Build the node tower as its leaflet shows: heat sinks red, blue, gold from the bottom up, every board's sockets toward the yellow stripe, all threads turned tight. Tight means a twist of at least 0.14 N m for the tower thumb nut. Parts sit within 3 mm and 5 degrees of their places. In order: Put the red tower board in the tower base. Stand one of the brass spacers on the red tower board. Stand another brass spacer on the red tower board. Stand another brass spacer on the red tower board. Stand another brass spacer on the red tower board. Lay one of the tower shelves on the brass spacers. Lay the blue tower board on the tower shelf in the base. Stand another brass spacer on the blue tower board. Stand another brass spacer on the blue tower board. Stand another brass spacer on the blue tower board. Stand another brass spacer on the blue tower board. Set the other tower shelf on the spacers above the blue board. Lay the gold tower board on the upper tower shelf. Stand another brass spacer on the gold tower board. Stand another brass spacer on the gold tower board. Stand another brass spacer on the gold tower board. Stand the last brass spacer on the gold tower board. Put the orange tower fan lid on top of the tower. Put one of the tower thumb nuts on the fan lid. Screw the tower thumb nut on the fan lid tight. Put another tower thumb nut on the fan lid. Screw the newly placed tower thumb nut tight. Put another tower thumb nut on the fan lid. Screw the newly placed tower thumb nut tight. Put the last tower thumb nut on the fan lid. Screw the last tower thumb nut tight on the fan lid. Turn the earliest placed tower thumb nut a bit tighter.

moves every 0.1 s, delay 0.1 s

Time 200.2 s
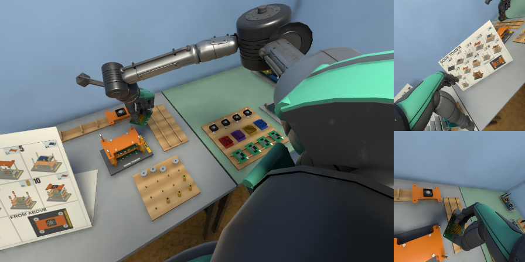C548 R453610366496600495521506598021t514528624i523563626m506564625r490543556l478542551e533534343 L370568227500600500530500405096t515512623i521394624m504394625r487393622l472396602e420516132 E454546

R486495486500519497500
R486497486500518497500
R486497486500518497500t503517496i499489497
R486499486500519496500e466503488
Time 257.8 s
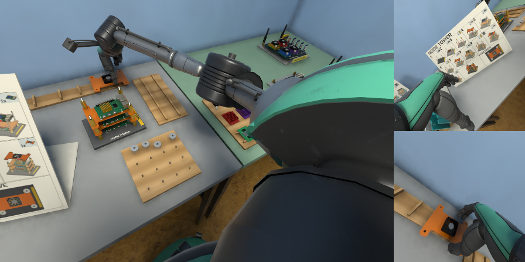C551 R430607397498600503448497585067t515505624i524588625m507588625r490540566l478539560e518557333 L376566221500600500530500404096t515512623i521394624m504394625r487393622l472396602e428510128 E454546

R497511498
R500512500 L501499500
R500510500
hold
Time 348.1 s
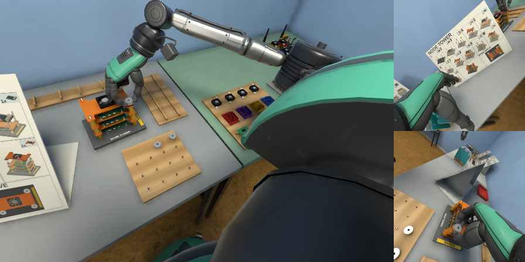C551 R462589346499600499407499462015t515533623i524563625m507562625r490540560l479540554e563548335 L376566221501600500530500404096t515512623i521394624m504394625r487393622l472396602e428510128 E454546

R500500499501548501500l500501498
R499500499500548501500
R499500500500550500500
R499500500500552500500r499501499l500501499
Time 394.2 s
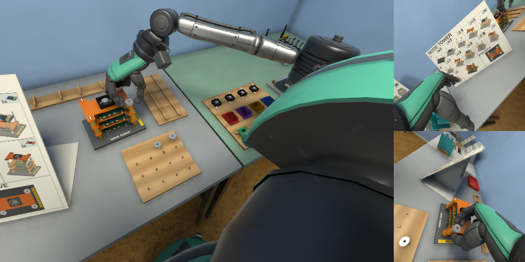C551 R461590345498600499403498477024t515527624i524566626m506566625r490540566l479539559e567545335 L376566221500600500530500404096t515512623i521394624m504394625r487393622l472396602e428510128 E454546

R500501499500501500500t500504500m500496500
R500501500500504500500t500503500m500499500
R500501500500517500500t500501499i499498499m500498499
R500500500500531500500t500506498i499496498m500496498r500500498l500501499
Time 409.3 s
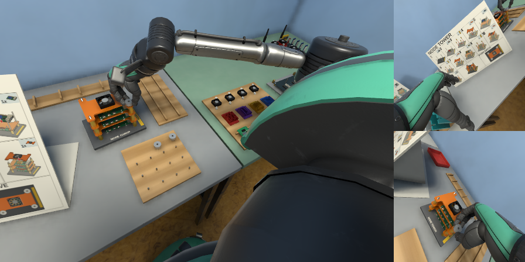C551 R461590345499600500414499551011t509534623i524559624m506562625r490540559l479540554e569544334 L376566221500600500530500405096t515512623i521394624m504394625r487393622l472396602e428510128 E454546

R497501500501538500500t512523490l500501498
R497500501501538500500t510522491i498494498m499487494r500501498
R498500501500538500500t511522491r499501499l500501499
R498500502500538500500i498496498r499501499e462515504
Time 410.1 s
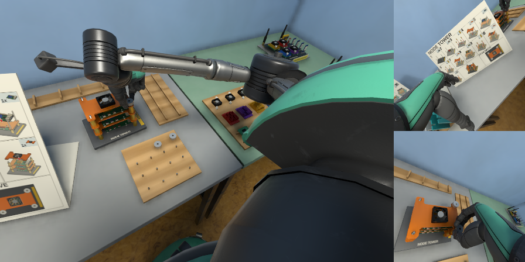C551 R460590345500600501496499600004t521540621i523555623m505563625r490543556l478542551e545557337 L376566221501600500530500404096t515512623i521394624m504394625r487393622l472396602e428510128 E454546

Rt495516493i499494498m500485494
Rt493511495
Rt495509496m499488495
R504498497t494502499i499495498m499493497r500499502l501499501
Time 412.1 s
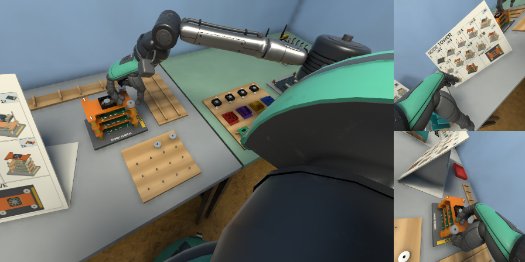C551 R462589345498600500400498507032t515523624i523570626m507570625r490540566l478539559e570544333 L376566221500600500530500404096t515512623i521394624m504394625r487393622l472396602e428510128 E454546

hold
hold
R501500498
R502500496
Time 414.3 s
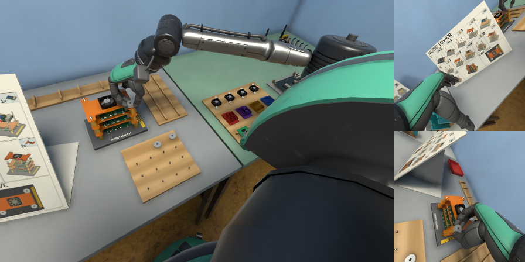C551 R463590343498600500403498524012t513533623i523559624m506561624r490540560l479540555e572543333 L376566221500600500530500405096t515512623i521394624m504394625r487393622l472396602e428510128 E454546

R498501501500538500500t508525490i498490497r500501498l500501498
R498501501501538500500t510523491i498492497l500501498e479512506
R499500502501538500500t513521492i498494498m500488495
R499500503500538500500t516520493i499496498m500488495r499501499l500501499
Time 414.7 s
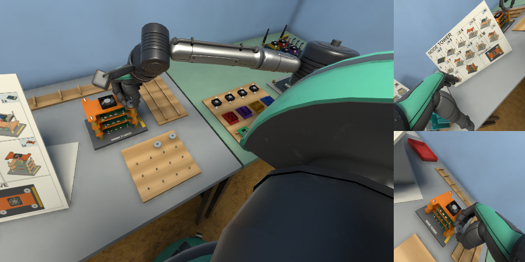C551 R462590343499600501427499568010t505534622i523556624m505562625r490541557l479541552e566547335 L376566221500600500530500404096t515512623i521394624m504394625r487393622l472396602e428510128 E454546

R499500502500538500500t518519494
R498500499500537500500t518518494i498493497m500493496r500501499
R497500499500534500500t519517494m500495497r500502499
R496500498500528500500i498490497m500496499
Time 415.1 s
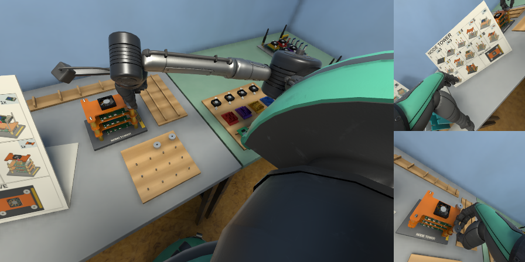C551 R462591344499600501473499596009t506535622i524560624m506558623r490542556l478542551e553555336 L376566221500600500530500404096t515512623i521394624m504394625r487393622l472396602e427510128 E454546

R496500499501517499500t517518494m500495499
Rt515521492i498489496m500493497e489500502
R496500500500501500500
hold
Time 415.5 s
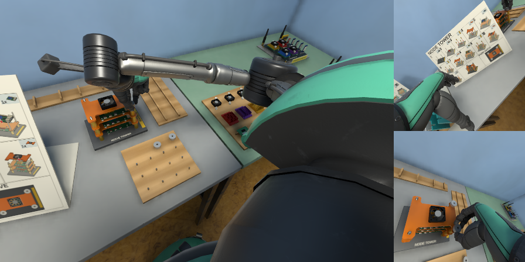C551 R462591344501600502500498600011t511534623i524560625m506560624r490543556l478542551e544558336 L376566221500600500530500405096t515512623i521394624m504394625r487393622l472396602e427510128 E454546

hold
Rt511516495i498492497m500495498
Rt504505499i499497499m500498499
R496500500t500499500i500501500m500501500
Rt501499500m500501500
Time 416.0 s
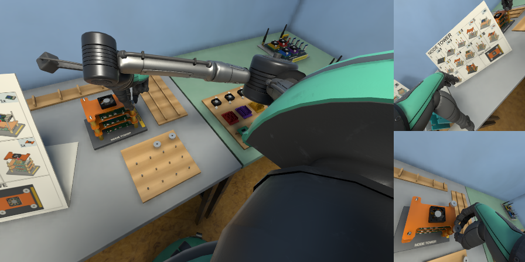C551 R462590344500600502500498600013t510532623i524560625m506560624r490543556l478542551e544557336 L376565221500600500530500404096t515512623i521394624m504394625r487393622l472396602e427510128 E454546

Rt502499500i500502500m500501500
Rt502499500i500503500m500502500
Rt503495500i500507500m500505500r500499501l500499501
Rt504493500i500507500m500508500r500499502l500500503
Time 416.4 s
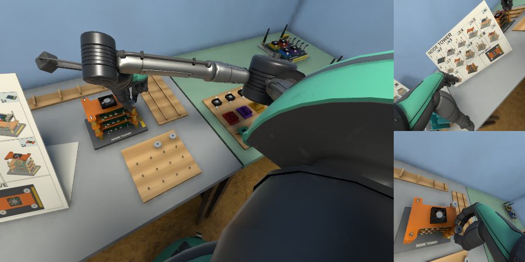C551 R462590344500600502500498600019t510529623i524563625m506563624r490543556l478542551e544557336 L376566221500600500530500404096t515512623i521394624m504394625r487393622l472396602e428510128 E454546

Rt504494501r500498506l500499504
Rt502498501i500503501m501503501r500499504l501498506
Rr500499507
Rt501501500r500499505l500500502
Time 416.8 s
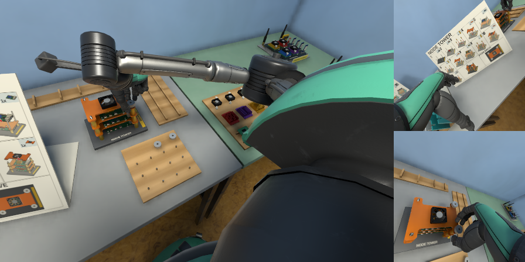C551 R462590344500600502500498600031t514523624i524569625m506570625r490541561l478540557e544557336 L376566221500600500530500404096t515512623i521394624m504394625r487393622l472396602e428510128 E454546

Rr500499503l500500502
Rr500500501
Rr500500501
Ri500501500l501499501
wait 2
R502496500500488500500i500501500
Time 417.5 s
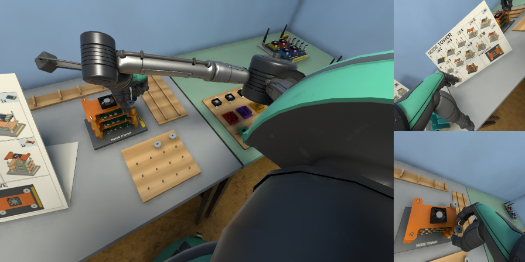C551 R462590344500600502500498600031t515524624i524569625m507570625r490540566l479539560e544557336 L376566221500600500530500404096t515512623i521394624m504394625r487393622l472396602e428510128 E454546

R503493500500474500500
R503493500500465500500
R502496500500460500500
R501499500500458500500
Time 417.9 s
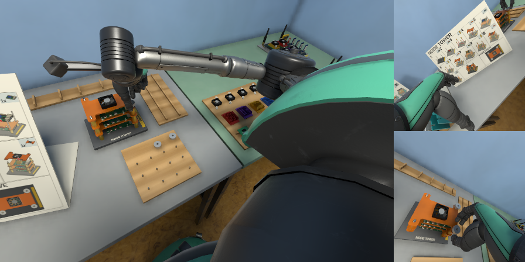C551 R462588343500600502468498595031t515524624i524570625m507570625r490540566l479539560e554553336 L376566221501600500530500404096t515512623i521394624m504394625r487393622l472396602e428510128 E454546

R500501500499459500500i500499500
R500503500499463500500
R500503501500468501500
R500502501500481501500
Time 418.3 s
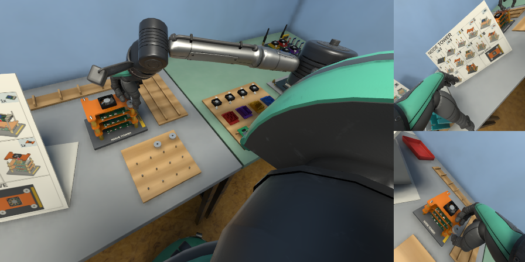C551 R463589343500600501421499561031t515524624i524570625m507570625r490540566l479539560e568546334 L376566221500600500530500404096t515512623i521394624m504394625r487393622l472396602e428510128 E454546

hold
hold
hold
R501501500t500505500i500494500m500494500
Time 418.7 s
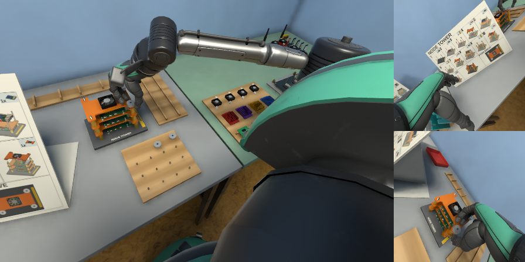C551 R463589343499600501412498547031t515524624i524569625m507570625r490540566l479539560e571544333 L376566221500600500530500404096t515512623i521394624m504394625r487393622l472396602e428510128 E454546

Rt500511500i500489500m500489500
R500501500t500504499i500498499m500498499r500500499l500500499
R500501500t501515496i499493498m499493497r500500498l500500498
R500501500t503526489i498488495m499489494r500500497l500500497
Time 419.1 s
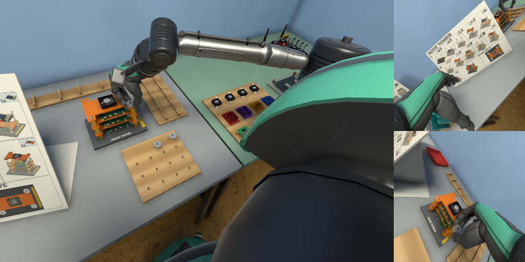C551 R463590343498600501412498548018t515530624i524563625m507563625r490540566l479539559e571544333 L376566221500600500530500404096t515512623i521394624m504394625r487393622l472396602e428510128 E454546

R500501500500501500500t504533486i498484495m499485494r500500497
Rr500500497l501501497
R499501500500502500500i497485494r500500497
R499501500500509500500r500500497l501501498e495500502
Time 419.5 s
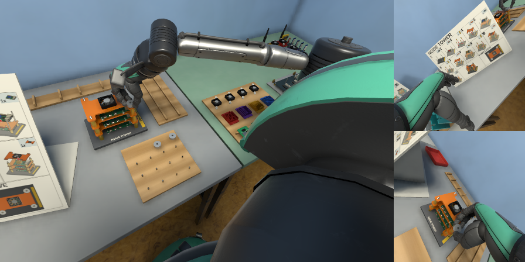C551 R463590343498600501413498549012t514534623i525561625m506560624r490540562l479540556e571545333 L376566221500600500530500404096t515512623i521394624m504394625r487393622l472396602e428510128 E454546

R499501500500518500500t505529487i497486495m500488495r500500497l500500498
R499501500500523500500t506527488i498487495m500489495l500500498
R498501500500523500500t507526489i498488496r500501497l500500498
R499501500500515500500t509525490i498490496m499489495l500501498
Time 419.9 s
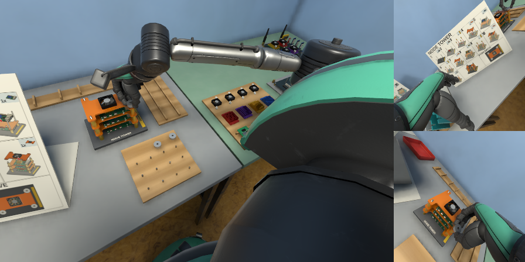C551 R463590343499600501428498569012t510534623i524560624m506561624r491540559l479540553e568546334 L376566221500600500530500405096t515512623i521394624m504394625r487393622l472396602e428510128 E454546

Rt510524491
Rt511524491i498492497m499489495r499501499l500501499
Rt510523491
R500501501500502500500r499501499l500501499
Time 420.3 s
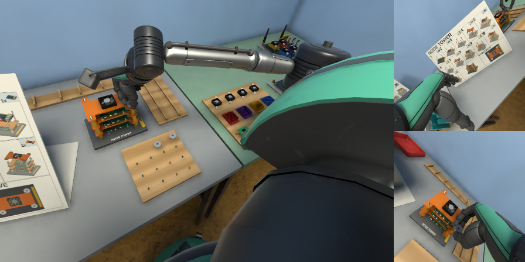C551 R462590343499600501434498575012t516534624i524559624m506562624r490541557l479541552e565548335 L376566221500600500530500404096t515512623i521394624m504394625r487393622l472396602e428510128 E454546

R500501501500511500500
R499501501500520500500t503524490i498492497m500488495r500502499
R499501501500524500500
R499501501500523500500
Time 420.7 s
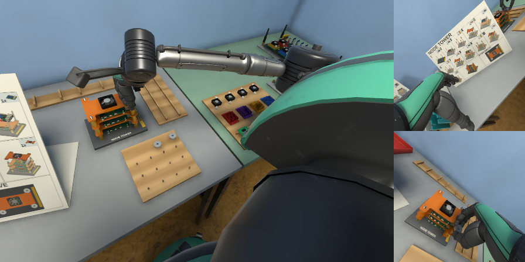C551 R462590343499600501449498586012t515534623i523558624m506563624r490542556l478542551e561550336 L376566221500600500530500404096t515512623i521394624m504394625r487393622l472396602e428510128 E454546

R500501501500515500500
Rt508525490i498494498m499485494
hold
hold
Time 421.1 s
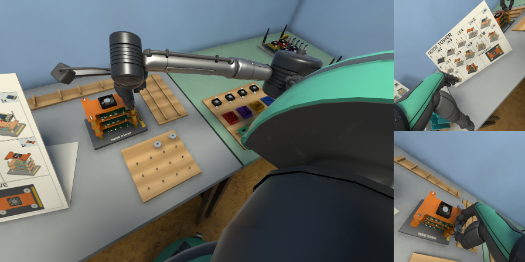C551 R462590343499600502464498593012t512534623i523557624m507564625r490543556l478542551e555554336 L376566221500600500530500404096t515512623i521394624m504394625r487393622l472396602e428510128 E454546

R501501502499511499500t510524491i499494498
R501501502499521499500
R500501502500525500500e475508501
R500501502500524500500
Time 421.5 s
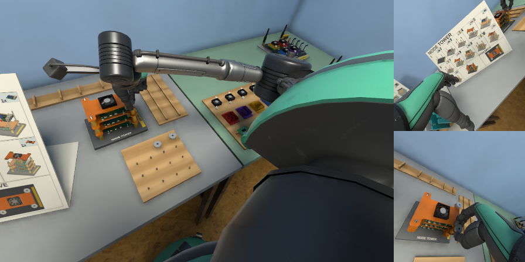C551 R462590343500600501482499598011t514534623i524557624m507563625r490543556l478542551e551556336 L376566221500600500530500404096t515512623i521394624m504394625r487393622l472396602e428510128 E454546

R502501501500515499500t503522491i499494498m498483492
R503501501500506499500t497519492i499494498m499487495
Rt494513495i499495499
Ri499496499
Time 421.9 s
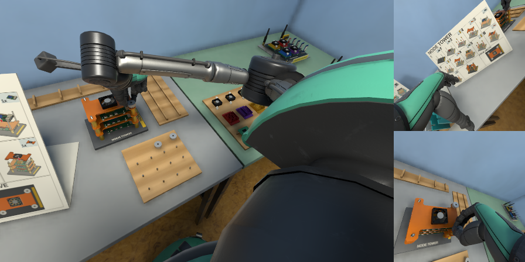C551 R461590344500600502500498600000t523542621i523554623m506562624r490543556l478542551e544557336 L376566221501600500530500404096t515512623i521394624m504394625r487393622l472396602e428510128 E454546

Rt496510496i499497499m499491497
R503499499t499503499i500499499m499497499
R501497499t500499500i500500499m499500500
R500495500i500501500m500501500
R500493500t499498500i500502500m500501499
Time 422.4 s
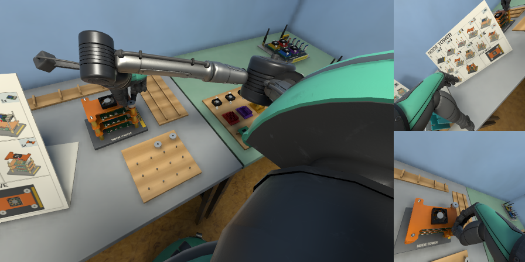C551 R461590343501600502500498600003t524541622i523554623m506563625r490543556l478542551e544558336 L376566221501600500530500404096t515512623i521394624m504394625r487393622l472396602e428510128 E454546

R500493499t499498500i500503500m500502499
R500495499t498492501i500507501m500505500r500499501l500499501
R499495500t496488502i501511502m500506501r500499502
R499495500t494488502i501510502m500504501r500498506l501498505
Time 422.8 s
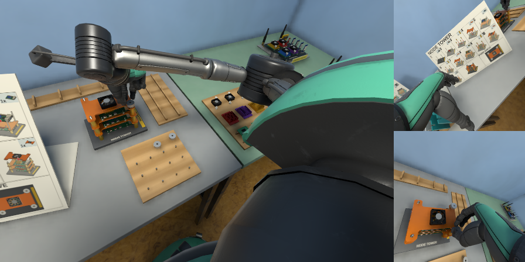C551 R461588344501600502500498600010t523538622i523558623m506566625r490543556l478542551e542557336 L376566221500600500530500404096t515512623i521394624m504394625r487393622l472396602e428510128 E454546

R500494500t494492501i500507501r500499504l500499503
R501493500t496495500l501499506
R500492500t498497500r500498503
R500493500i500501500r500498504l501499504
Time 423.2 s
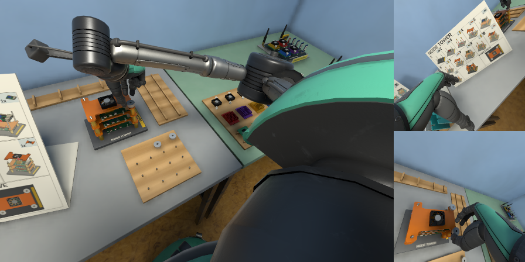C551 R461585344501600502500498600029t516526624i523569625m506570625r490541561l478540555e542556337 L376566221500600500530500404096t515512623i521394624m504394625r487393622l472396602e428510128 E454546

R500495500
Rr500500502
Rt499500500r500501501
Rr500501501
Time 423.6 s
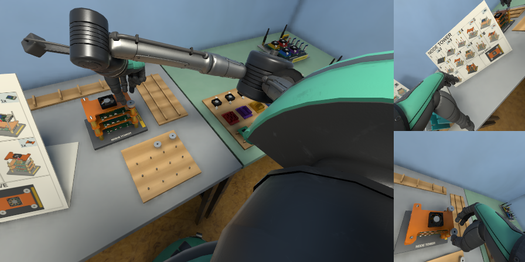C551 R461583344501600502500498600031t515524624i523570625m506570625r490540565l479539559e541556337 L376566221500600500530500404096t515512623i521394624m504394625r487393622l472396602e428510128 E454546

R501500499r500501501
R504500496e504497501
R508500493e508494502
R516500487e514488503
R523502480500500500500e520486503
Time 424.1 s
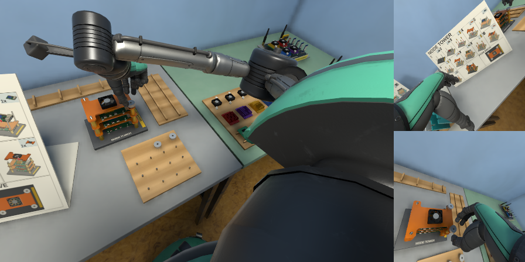C551 R463583341500600502500498600031t515524624i523570625m506570625r490540566l479539559e543555337 L376566221500600500530500404096t515512623i521394624m504394625r487393622l472396602e428510128 E454546

R527511477e523492500
R527523477501500500500e524501496
R525533479
R521536482
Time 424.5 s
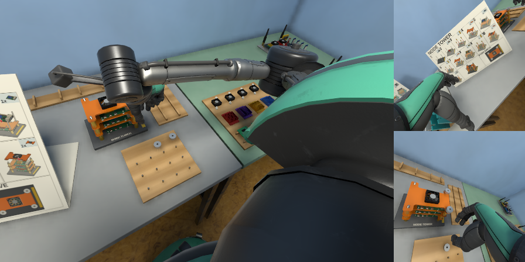C551 R474590332500600503500497600031t515524624i523570625m506570625r490540566l479539559e552552337 L376566221500600500530500404096t515512623i521394624m504394625r487393622l472396602e428510128 E454546

R517535486
R513529490
R507521494
R502513498
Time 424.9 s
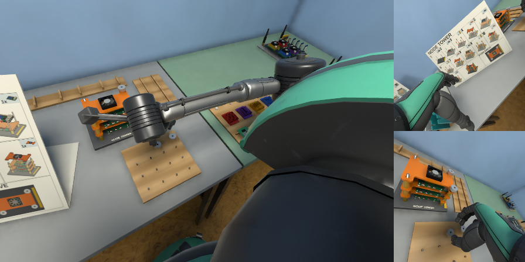C551 R481604326500600503500497600031t515524624i523570625m506570625r490540566l479539559e559555334 L376566221501600500530500404096t515512623i521394624m504394625r487393622l472396602e428510128 E454546

R500507500
R500502500
hold
hold
hold
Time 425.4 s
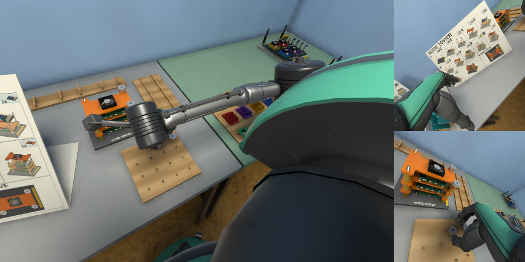C551 R481607326500600502500498600031t515524624i523570625m506570625r490540566l479539559e560556334 L376566221500600500530500404096t515512623i521394624m504394625r487393622l472396602e428510128 E454546

R500503500
R500507501
R501512501
R501515501499500501500
R500513500
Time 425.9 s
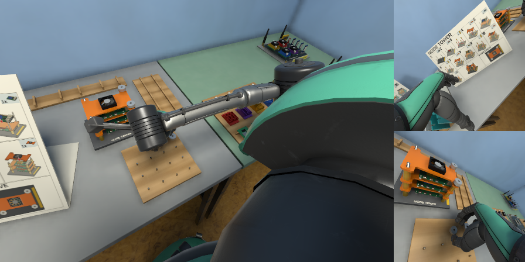C551 R481609326500600502500498600031t515524624i523570625m506570625r490540566l479539559e560557333 L376566221500600500530500404096t515512623i521394624m504394625r487393622l472396602e428510128 E454546

R500509500
R500505500
hold
hold
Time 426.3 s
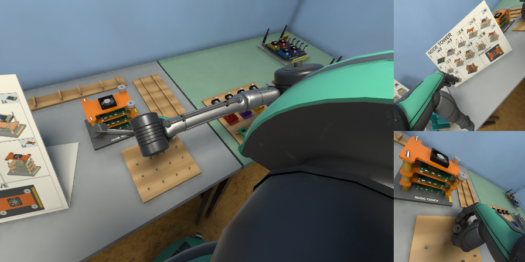C551 R481614326499600501500499600031t515524624i523570625m506570625r490540566l479539559e561558333 L376566221500600500530500405096t515512623i521394624m504394625r487393622l472396602e428510128 E454546

Rt500502500i500497500m500497500
Rt500504500i500495500m500495500
Ri500495500m500495500
Rt500504500i500495500m501495500
Rt500503500i500495500m501495500
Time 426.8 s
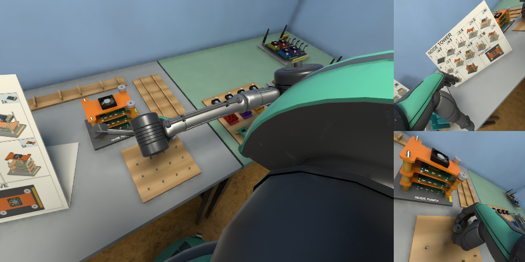C551 R481614326499600501500499600023t515527624i523565625m506565626r490540566l479539559e561558333 L376566221500600500530500404096t515512623i521394624m504394625r487393622l472396602e428510128 E454546

Rt500503500i500495500m500494500
Rt500504500i500495500m500494500
Rt500499500m500499500
Rt500504499i500498499m500498499
